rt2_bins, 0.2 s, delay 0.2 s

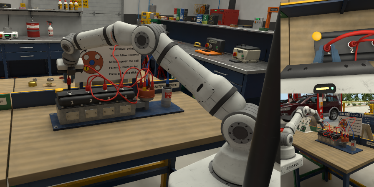R 832 247 219, 53 -10 -84, -19 -98 -1, 20. Base. Camera -302 648 559, 77 -56 -32, -58 -82 4

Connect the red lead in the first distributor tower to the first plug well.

0 128 128 128 128 128 128 255 128 128 128
